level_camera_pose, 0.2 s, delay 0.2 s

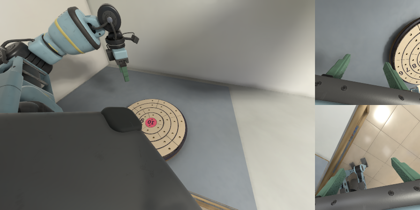R 376 229 -201, 0 100 0, 47 0 -88, 110. L -159 266 450, 1 100 0, 44 -1 -90, 80. Base. Head 52 47. Camera 410, 0 73 68, 100 0 0
R594557200500600500547500412110 L460566363501600500544499410080 B500500500 E500500

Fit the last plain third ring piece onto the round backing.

L460567363501600500544500410080
